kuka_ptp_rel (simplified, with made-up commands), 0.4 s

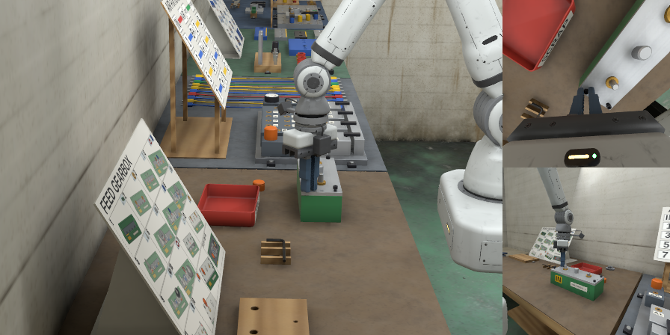R joints -6 19 129 0 32 50, 449 40 80, -1 0 -100, -70 -71 0, 8. Torso joints 525. Base. Camera 408 1660 672, 9 -94 -33, -99 -10 1

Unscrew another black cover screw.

PTP_REL {A1 -0.02, A2 -0.11, A3 0.15, A4 0.11, A5 -0.18, A6 -51.13}
GRIP(0.0)
